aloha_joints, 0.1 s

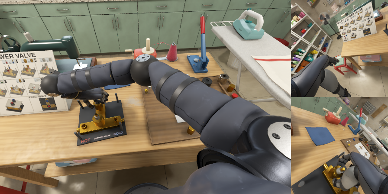R joints 81 -1 -97 63 64 -111 145, 571 -36 80, -1 -1 -100, 14 -99 1, 43, tips 15 18 124, 23 76 126, 6 75 126, -10 40 66, -21 39 60. L joints -37 62 86 133 85 -105 23, 291 466 313, 0 0 -100, -98 -18 0, 96, tips 15 12 123, 21 -106 124, 4 -106 125, -13 -107 122, -28 -104 102. Torso joints 646. Base. Head -30 50. Camera 117 -38 593, 56 -32 -77, -50 -87 0
[-0.643, 1.089, 1.495, 2.328, 1.490, -1.828, 0.405, 1.00, 0.015, 0.012, 0.123, 0.021, -0.106, 0.124, 0.004, -0.106, 0.125, -0.013, -0.107, 0.122, -0.028, -0.104, 0.102, 1.413, -0.011, -1.695, 1.103, 1.126, -1.939, 2.524, 0.44, 0.015, 0.018, 0.124, 0.023, 0.076, 0.126, 0.006, 0.075, 0.126, -0.010, 0.040, 0.066, -0.021, 0.039, 0.060, 0.646, 0.000, 0.000, 0.000, -0.525, 0.874]

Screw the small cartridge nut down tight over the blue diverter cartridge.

[-0.642, 1.089, 1.495, 2.328, 1.490, -1.829, 0.405, 1.00, 0.015, 0.012, 0.123, 0.021, -0.106, 0.124, 0.004, -0.106, 0.125, -0.013, -0.107, 0.122, -0.028, -0.104, 0.102, 1.431, 0.025, -1.717, 1.194, 1.083, -1.893, 2.443, 0.44, 0.014, 0.018, 0.125, 0.023, 0.075, 0.126, 0.006, 0.075, 0.126, -0.010, 0.040, 0.066, -0.021, 0.039, 0.060, 0.646, 0.000, 0.000, 0.000, -0.524, 0.874]
